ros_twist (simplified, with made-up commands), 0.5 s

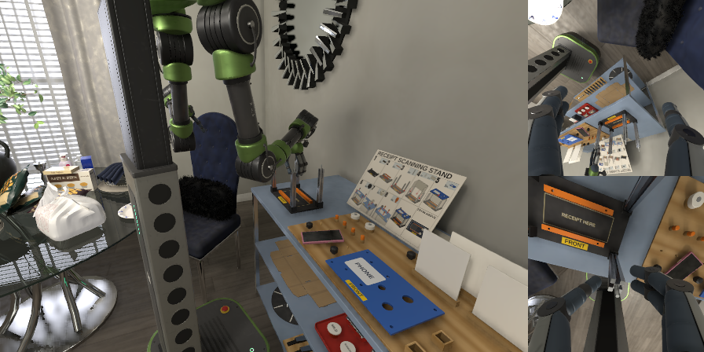R 473 -23 202, 2 -6 -100, 12 -99 6, 40, tips 0 -29 146, 12 28 146, -12 28 147. L 241 562 323, 16 -29 -94, 88 48 0, 126, tips 0 75 145, 12 -74 147, -12 -74 147. Base. Camera -252 -845 582, 53 78 -34, 82 -57 -2

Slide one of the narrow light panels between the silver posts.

right_twist: {linear: {x: 0.001, y: 0.000, z: 0.037}, angular: {x: 0.00, y: 0.00, z: 0.00}}
right_gripper: {position: 0.039}
right_thumb: {thumb_x: 0.000, thumb_y: 0.000, thumb_z: 0.000}
right_index: {index_x: 0.000, index_y: 0.000, index_z: 0.000}
right_middle: {middle_x: 0.000, middle_y: 0.000, middle_z: 0.000}
left_twist: {linear: {x: 0.000, y: 0.000, z: 0.000}, angular: {x: 0.00, y: 0.00, z: 0.00}}
left_gripper: {position: 0.126}
left_thumb: {thumb_x: 0.000, thumb_y: 0.000, thumb_z: 0.000}
left_index: {index_x: 0.000, index_y: 0.000, index_z: 0.000}
left_middle: {middle_x: 0.000, middle_y: 0.000, middle_z: 0.000}
cmd_vel: {linear: {x: 0.000, y: 0.000}, angular: {z: 0.000}}
